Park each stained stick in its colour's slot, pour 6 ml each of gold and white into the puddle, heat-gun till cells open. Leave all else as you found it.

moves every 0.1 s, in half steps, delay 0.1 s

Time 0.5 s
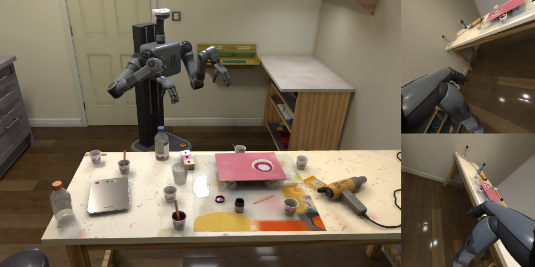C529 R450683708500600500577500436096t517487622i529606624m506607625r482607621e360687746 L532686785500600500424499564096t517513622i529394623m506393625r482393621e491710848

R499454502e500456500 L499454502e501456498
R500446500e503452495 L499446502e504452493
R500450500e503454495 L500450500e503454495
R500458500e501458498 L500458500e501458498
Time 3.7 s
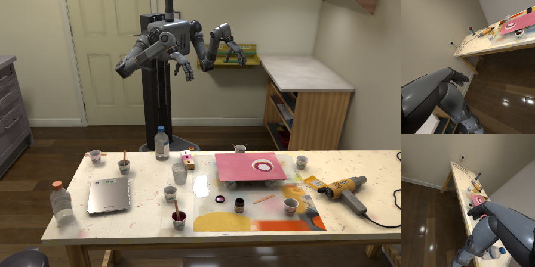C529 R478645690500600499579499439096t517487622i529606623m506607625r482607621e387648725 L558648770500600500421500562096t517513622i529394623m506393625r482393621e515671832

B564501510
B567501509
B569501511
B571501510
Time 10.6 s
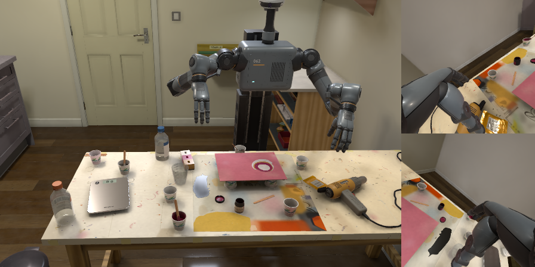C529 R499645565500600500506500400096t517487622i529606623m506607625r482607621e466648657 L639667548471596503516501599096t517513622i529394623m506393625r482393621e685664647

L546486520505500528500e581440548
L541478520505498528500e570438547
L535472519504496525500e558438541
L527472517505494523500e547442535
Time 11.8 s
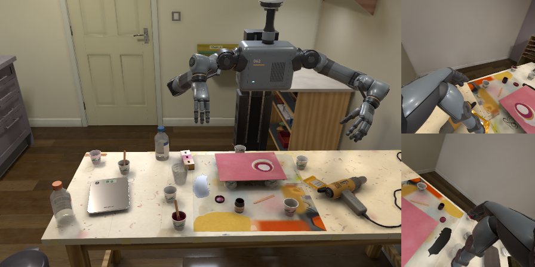C529 R499645565500600500505500400096t517487622i529606623m506607625r482607621e466648657 L653656555439579507511500599096t517513622i529394623m506393625r482393621e707639662

Rm500487500r500495501
Rm500461491r502473499
Ri500499500m500444469r505441478
Rm500455455r504443453
Rm500478462r502467449
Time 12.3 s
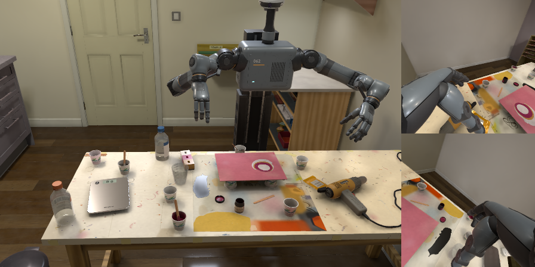C529 R499645565500600500505500400077t517487622i529605624m506556604r486558610e466648657 L653656555439579507511500599096t517513622i529394623m506393625r482393621e707639662

hold
Rr500499490
Rr500500497
R495502502498502499500t500504501i499491501
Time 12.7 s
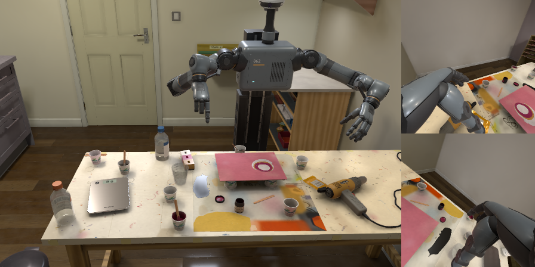C529 R499645565500600500505500400071t517487622i529605624m506544576r487540568e466648657 L653656556439579507511500599096t517513622i529394623m506393625r482393621e707639662

R478510506496504498500t500510502i499485502
R457522515493508496500t500510501i499485501
R435532524489514496500t500512500i499487500
R418538528485516494500t500512500i499489500
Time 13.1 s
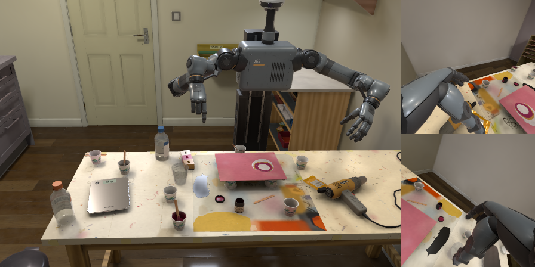C529 R493648567502600496501496400053t517497624i527589625m506544575r487540567e468654666 L653656555439579507511500599096t517513622i529394623m506393625r482393621e707639662

R407540533483518493500t500513500i499489500
R401538535482520495500t500514500i499488500
R402534533482522495500t500512500i499488500
R399532534481522492500t500509500i500494500
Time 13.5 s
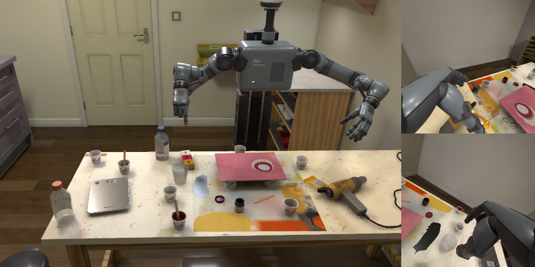C529 R473656574505598482487483402029t517514624i526574625m506544575r487540567e476663683 L653656556439579507511500599096t517513622i529394623m506393625r482393621e707639662

R399530534481522492500t500507500i500495500
R399528534482522495500i500499500
R402528533482520495500t500503499i499491498m500500499r500500499
R401528535483520493500t500499500i500499500r500501500
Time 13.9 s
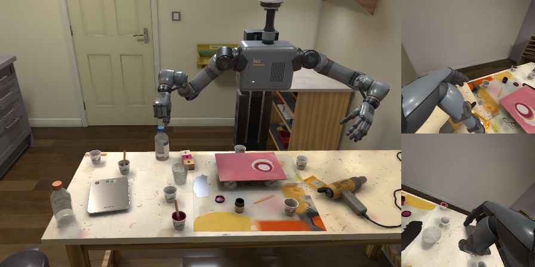C529 R451662581506595468470471409018t517522624i525568625m506544575r487540567e485669691 L653656556439579507511500599096t517513622i529394623m506393625r482393621e707639662

R401528535481522492500t500501500i500499500r500500501
R399530534481522494500t500511498i499491497m500500498r500500499
R399530534482522495500t500501500i500501500m500500501r500499500
R402530533483520493500t500501500i500501500m500500501
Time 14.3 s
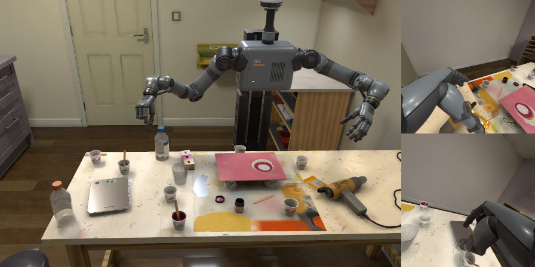C529 R429668588505589454455461420008t517527623i525560623m506544574r487540566e489671693 L653656556439579507511500599096t517513622i529394623m506393625r482393621e707639662

R405538532483520493500t500498501i501507502r500500501
R417550527484518496500
R433570523486516497500
R453586515490512497500
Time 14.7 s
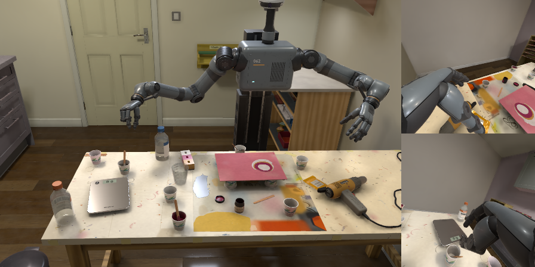C529 R410677594502582443443454432013t517526623i525567625m506544575r487540567e490673691 L653656556439579506511500599096t517513622i529394623m506393625r482393621e707639662

R468594505495508497500
R479584497496504498500
R490562490
R496538486499502502500
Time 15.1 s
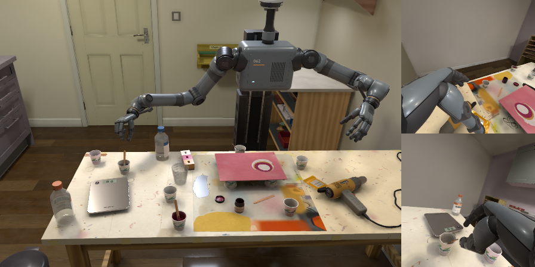C529 R403696595501580439439453437013t517526623i525567625m506544575r487540567e491675687 L653656555439579507511500599096t517513622i529394623m506393625r482393621e707639662

R500518491
hold
hold
hold
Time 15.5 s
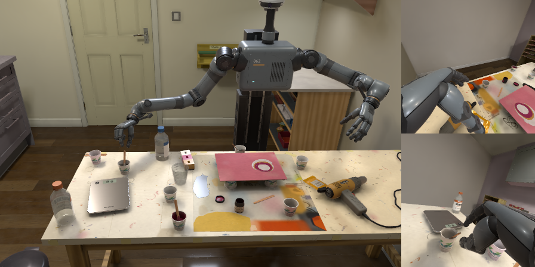C529 R403699593500579439439452437013t517526623i525567625m506544575r487540567e492675686 L653656556439579507511500599096t517513622i529394623m506393625r482393621e707639662

R499506490502494501500
R497512480501490503500
R497518476498492504500
R499524477499496502500 L500500500
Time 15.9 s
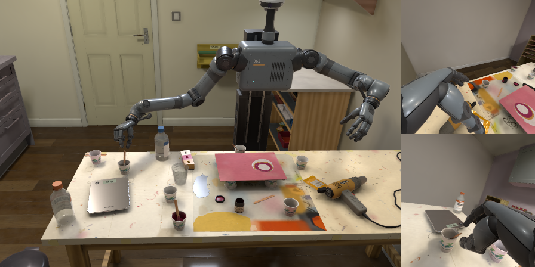C529 R403701591502580440442452434013t517526623i525567625m506544575r487540567e489674683 L653656556439579506511500599096t517513622i529394623m506393625r482393621e707639662

R500522479
R500518484
R501512489
hold
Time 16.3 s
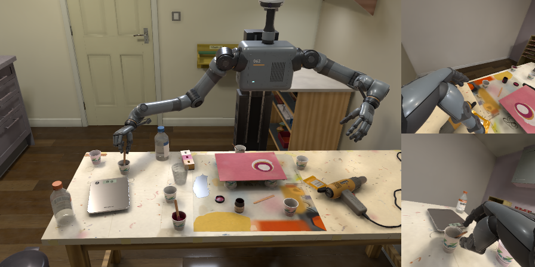C529 R402706586502579439443451434013t517526623i525567625m506544575r487540567e489674679 L653656556439579507511500599096t517513622i529394623m506393625r482393621e707639662

hold
hold
Rt500503500i500497500
Rt500505500i500494500
Rt500505500
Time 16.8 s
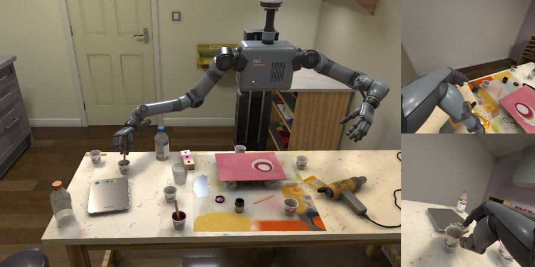C529 R403706586502579439443451434011t517527623i525566625m506544575r487540567e489674679 L653656556439579507511500599096t517513622i529394623m506393625r482393621e707639662

Rt500504500i500494500
Rt500504500i500494500
Rt500504500i500494500
Rt500504500i500494499
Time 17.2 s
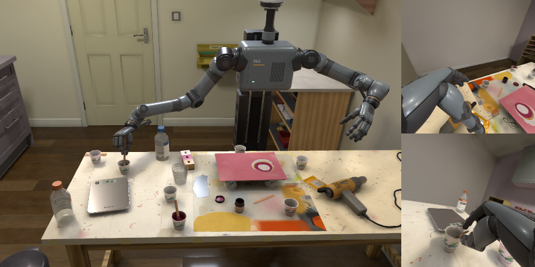C529 R403706586502579439443451434002t517533623i524558625m506544575r487540567e489674679 L653656556439579507511500599096t517513622i529394623m506393625r482393621e707639662

Rt500504500i500494500
Rt500504500i500495500
Rt500504500
R499496502t500504500
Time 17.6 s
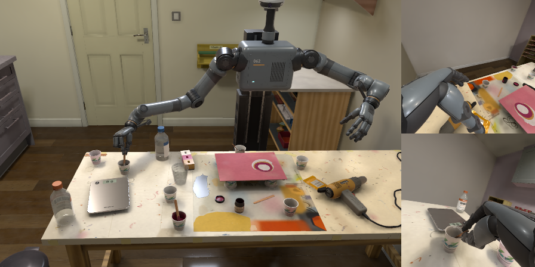C529 R403706586502579439443451434000t517537624i524552626m506544575r487540567e489674679 L653656556439579507511500599096t517513622i529394623m506393625r482393621e707639662

R500484504t500503499i499494498
R499470506t501507497i499489496m500500497r500500498
R500454509t502512495i499485494r500500497
R500440513t502513495m500500497r500500497
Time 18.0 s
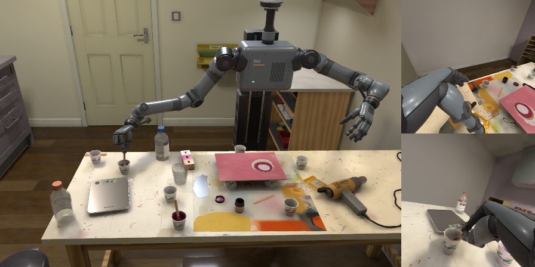C529 R402702587502580439443451434000t516537623i524549625m506544573r487540566e488674682 L653656556439579507511500599096t517513622i529394623m506393625r482393621e707639662

R499434515t502514496m500500497r500500497
R499436515m500500497r500500497
R499448511t504514496m500500497r500500497
R499464506
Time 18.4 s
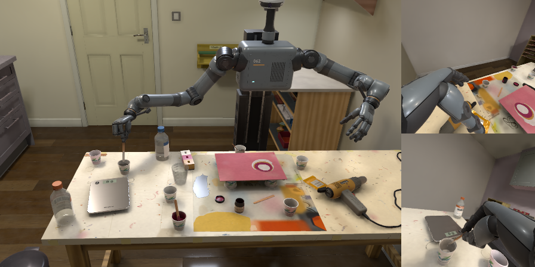C529 R402688590502580439443451434000t515538623i524548624m506544569r487540562e487672686 L653656556439579507511500599096t517513622i529394623m506393625r482393621e707639662

R501480503t504514495m500500497r500500497
hold
Rm500500497r500501498
hold
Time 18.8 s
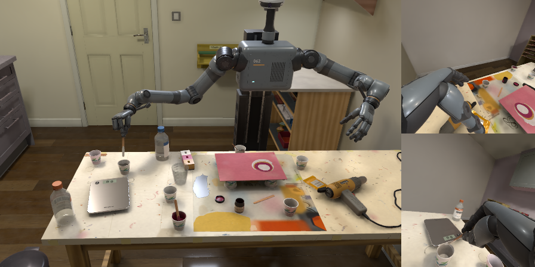C529 R402684591502580439443451434000t515539623i524549624m506544566r487540559e487672687 L653656556439579507511500599096t517513622i529394623m506393625r482393621e707639662

hold
Rt505513496m500501498r500501499
hold
R505498512502496501500
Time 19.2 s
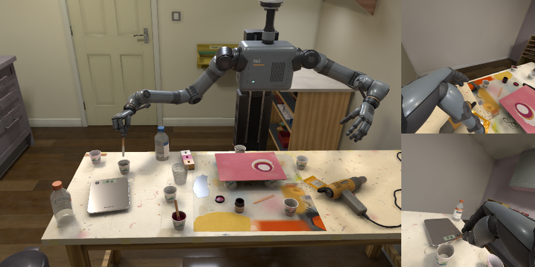C529 R402685591502579439443451434000t516538623i524549624m506545564r487542558e487672686 L653656556439579507511500599096t517513622i529394623m506393625r482393621e707639662

R514496528503490504500t504514495r500501499
R524494552503482506500e510496535
R534494571505476507500
R540490581507472508500
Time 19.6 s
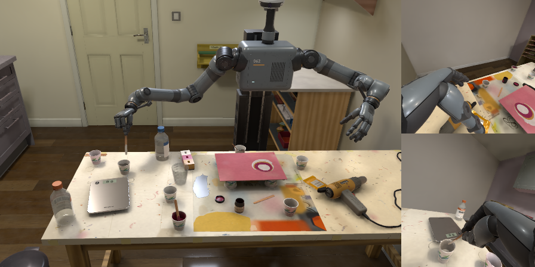C529 R406684599505581442451451428000t516538623i524549624m506545563r486543557e489671694 L653656556439579507511500599096t517513622i529394623m506393625r482393621e707639662

R544490590507470508500
R546490591507468508500
R548492588509466509500
R550492575509466509500
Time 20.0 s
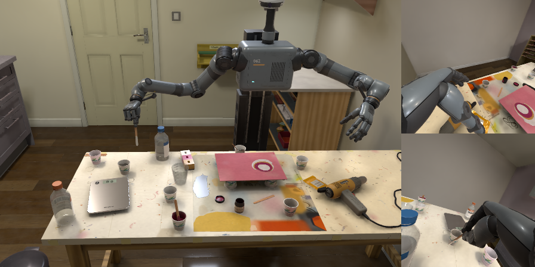C529 R416682618511585448472453417000t516539623i524549624m506545563r486543556e493667706 L653656556439579507511500599096t517513622i529394623m506393625r482393621e707639662

R552492563509466509500
R553494549509464509500
R554496539509464509500
R554498530509464509500t505514495
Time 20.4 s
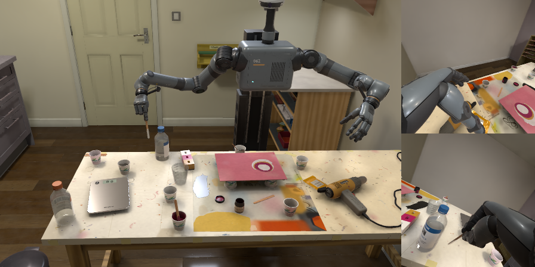C529 R428681631516589457497457410000t516539623i524549624m506545563r486543556e495664713 L653656556439579507511500599096t517513622i529394623m506393625r482393621e707639662

R555498525509464509500
R554498518509464509500
R555498512510466510500
R556498506510466510500
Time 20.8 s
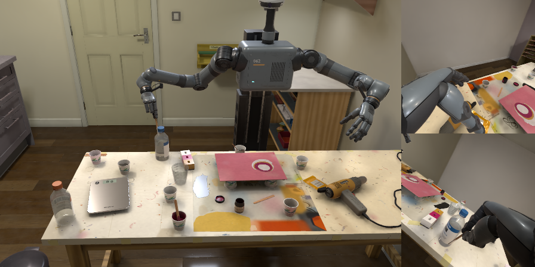C529 R439681636518593468524464410000t516538623i524549624m506545563r486543556e496661717 L653656556439579507511500599096t517513622i529394623m506393625r482393621e707639662

R555500503509466509500
R555500496509466509500
R554500488509466509500
R555500478508466511500
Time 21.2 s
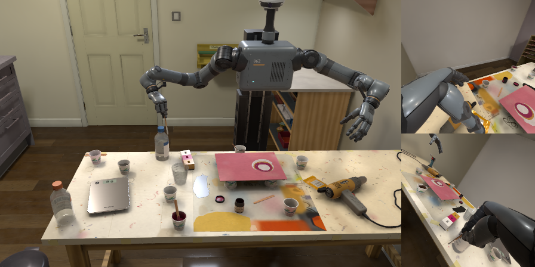C529 R451681636517596479548473417000t516538623i524549624m506545563r486543556e495659719 L653656556439579507511500599096t517513622i529394623m506393625r482393621e707639662

R557502470508466511500
R558502456509466509500
R555502441509468509500
R551504432509470509500t506514495i499489495
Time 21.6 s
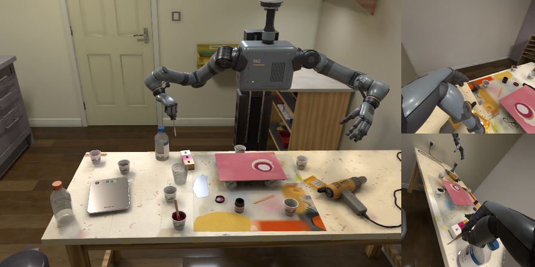C529 R464681628514598489570483430000t516538623i524549624m506545563r486543556e489658714 L653656556439579506511500599096t517513622i529394623m506393625r482393621e707639662

R546504427507474508500
R545504426505476507500
R543504430505476507500
R536502442503480506500
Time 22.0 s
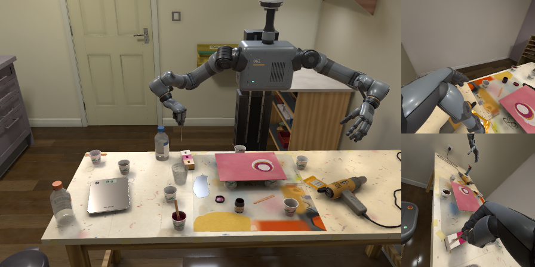C529 R474683613509600497583491445000t517539623i524550625m506545563r486543556e479658702 L653656556439579506511500599096t517513622i529394623m506393625r482393621e707639662

R525502459502486505500
R514502478501492503500
R504500493
hold
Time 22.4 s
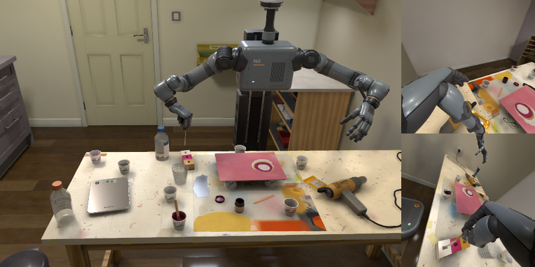C529 R478683605506600500588495453000t517539623i524550625m506545563r486543556e476657696 L653656555439579507511500599096t517513622i529394623m506393625r482393621e707639662

hold
R498512499498494495500
R496526500498488492500
R494532499498488492500
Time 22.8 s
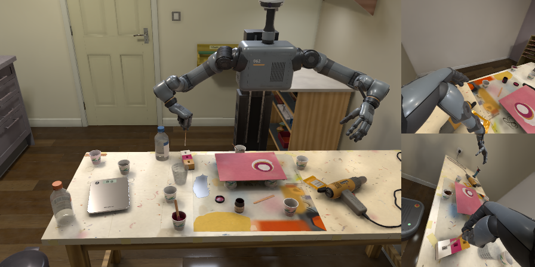C529 R478685605508600499589492456000t517539623i524550625m506545563r486543556e476658695 L653656556439579507511500599096t517513622i529394623m506393625r482393621e707639662

R496532500499490493500
R497528501
R500522500500498500500
R500518500
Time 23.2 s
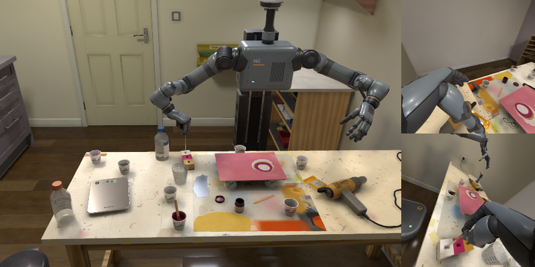C529 R477691605512599499591488461000t517539623i524550625m506545563r486543556e476659694 L653656556439579507511500599096t517513622i529394623m506393625r482393621e707639662

R500518500
R500522500
R500526500
R500528500
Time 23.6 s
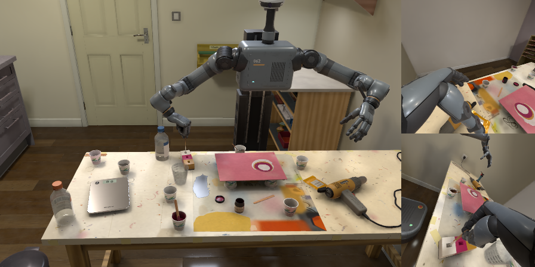C529 R477696605512599499591489461000t517539623i524550625m506545563r486543556e477660694 L653656556439579507511500599096t517513622i529394623m506393625r482393621e707639662

R500524500
R500514500
R500504500
hold
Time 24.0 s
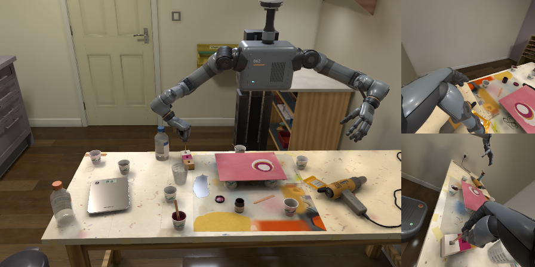C529 R477700605512599499591489461000t517539623i524550625m506545563r486543556e478661694 L653656556439579507511500599096t517513622i529394623m506393625r482393621e707639662

hold
Rt502507498i499493498
Rt500499500i500499500
Ri500501500
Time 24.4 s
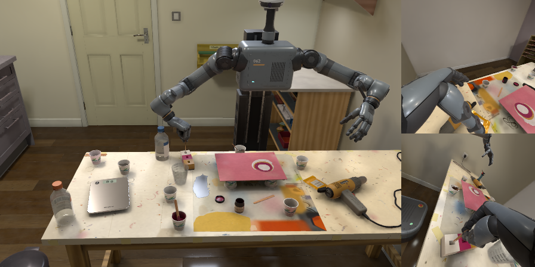C529 R477700605512599499591489461000t517539623i524551625m506545563r486543556e478661694 L653656556439579507511500599096t517513622i529394623m506393625r482393621e707639662

Rt500498500i500501500
Rt500498500i500502500
Ri500503500
Rt501492500i501510499m500499504r500499504
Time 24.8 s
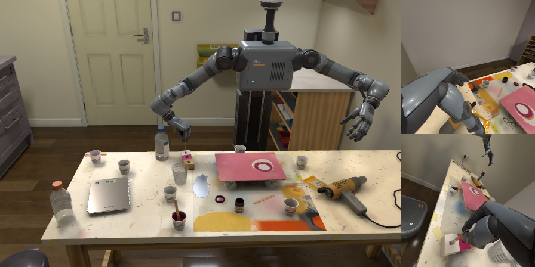C529 R477700605512599499591489461000t516536623i524553625m506545563r486543556e478661694 L653656556439579507511500599096t517513622i529394623m506393625r482393621e707639662

Rt500488500i501514500m500500506r500499505
Rt500491500m500500506r500499505
Rm500500506r500499505
Rm500500505r500499505
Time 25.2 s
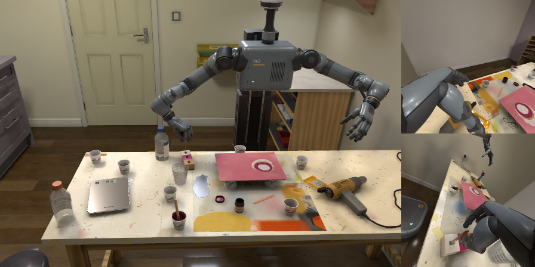C529 R477700605512599499591489461013t516526623i525566625m506544569r487541562e478661694 L653656556439579507511500599096t517513622i529394623m506393625r482393621e707639662

Rm500499504
hold
Rm500500501r500500501
R500490500
